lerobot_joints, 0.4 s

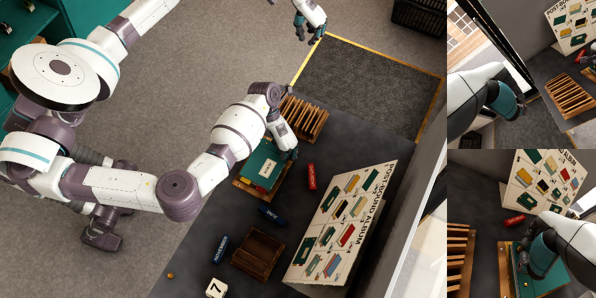R joints 136 4 -97 79 68 -104 117, 823 138 907, 0 0 -100, 69 -72 0, 2, tips 19 41 134, 27 71 135, 9 56 79. L joints -39 116 102 82 91 -79 5, 819 475 1124, -1 -1 -100, -97 26 0, 2, tips 21 -41 153, 24 -74 155, 9 -54 92. Torso joints 275. Base. Camera 845 -683 2372, -14 47 -87, 97 25 -1
{"right_j1.pos": 135.7, "right_j2.pos": 3.8, "right_j3.pos": -96.7, "right_j4.pos": 78.9, "right_j5.pos": 68.1, "right_j6.pos": -104.2, "right_j7.pos": 117.4, "right_grip.pos": 2, "right_thumb_x.pos": 19.4, "right_thumb_y.pos": 41.3, "right_thumb_z.pos": 133.7, "right_index_x.pos": 27.0, "right_index_y.pos": 71.4, "right_index_z.pos": 135.4, "right_middle_x.pos": 8.6, "right_middle_y.pos": 56.1, "right_middle_z.pos": 79.0, "left_j1.pos": -38.8, "left_j2.pos": 115.7, "left_j3.pos": 102.2, "left_j4.pos": 82.4, "left_j5.pos": 91.0, "left_j6.pos": -79.3, "left_j7.pos": 4.6, "left_grip.pos": 2, "left_thumb_x.pos": 21.3, "left_thumb_y.pos": -41.3, "left_thumb_z.pos": 152.8, "left_index_x.pos": 23.8, "left_index_y.pos": -74.3, "left_index_z.pos": 155.2, "left_middle_x.pos": 9.0, "left_middle_y.pos": -53.9, "left_middle_z.pos": 92.4, "t1.pos": 274.6, "forward.pos": 0.0, "left.pos": 0.0, "turn_left.pos": 0.0}

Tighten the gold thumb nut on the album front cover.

{"right_j1.pos": 136.3, "right_j2.pos": -2.1, "right_j3.pos": -99.1, "right_j4.pos": 68.8, "right_j5.pos": 76.1, "right_j6.pos": -111.8, "right_j7.pos": 131.9, "right_grip.pos": 0, "right_thumb_x.pos": 28.9, "right_thumb_y.pos": 60.1, "right_thumb_z.pos": 123.8, "right_index_x.pos": 30.6, "right_index_y.pos": 54.7, "right_index_z.pos": 125.6, "right_middle_x.pos": 8.6, "right_middle_y.pos": 55.6, "right_middle_z.pos": 79.5, "left_j1.pos": -39.0, "left_j2.pos": 115.7, "left_j3.pos": 102.1, "left_j4.pos": 82.2, "left_j5.pos": 91.0, "left_j6.pos": -79.2, "left_j7.pos": 4.5, "left_grip.pos": 2, "left_thumb_x.pos": 21.8, "left_thumb_y.pos": -40.6, "left_thumb_z.pos": 153.3, "left_index_x.pos": 23.8, "left_index_y.pos": -74.2, "left_index_z.pos": 155.2, "left_middle_x.pos": 9.0, "left_middle_y.pos": -53.9, "left_middle_z.pos": 92.5, "t1.pos": 275.2, "forward.pos": 0.0, "left.pos": 0.1, "turn_left.pos": 0.0}
